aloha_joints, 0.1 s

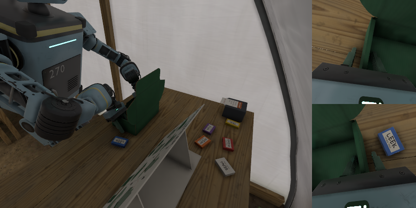R joints 90 20 -109 116 35 -94 125, 410 -81 23, 51 -17 -85, -34 -94 -2, 45. L joints 59 39 -66 113 27 -70 47, 490 139 26, 53 -18 -83, -34 -94 -2, 45. Torso joints 462. Base. Camera 654 -601 544, -13 82 -56, 99 17 1
[1.030, 0.688, -1.150, 1.973, 0.466, -1.228, 0.827, 0.41, 1.571, 0.350, -1.898, 2.018, 0.603, -1.634, 2.175, 0.41, 0.462, 0.000, 0.000, 0.000]

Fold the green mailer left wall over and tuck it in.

[1.032, 0.694, -1.169, 1.987, 0.417, -1.209, 0.863, 0.42, 1.575, 0.334, -1.919, 2.021, 0.569, -1.674, 2.196, 0.44, 0.460, 0.000, 0.000, 0.000]
